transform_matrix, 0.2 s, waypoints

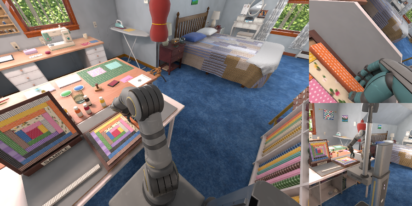R 439 -149 42, 0 19 -98, 3 -98 -19, 18, tips 13 24 104, 20 55 105, 5 54 105. Base. Camera -4 99 670, 49 -52 -69, -73 -69 0
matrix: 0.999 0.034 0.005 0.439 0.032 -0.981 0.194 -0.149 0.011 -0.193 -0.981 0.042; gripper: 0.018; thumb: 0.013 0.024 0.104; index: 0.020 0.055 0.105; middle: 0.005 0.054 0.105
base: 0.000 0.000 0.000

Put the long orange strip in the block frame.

matrix: 0.999 0.033 0.001 0.439 0.032 -0.971 0.237 -0.150 0.009 -0.236 -0.972 0.039; gripper: 0.003; thumb: 0.013 0.034 0.102; index: 0.020 0.051 0.104; middle: 0.006 0.048 0.103
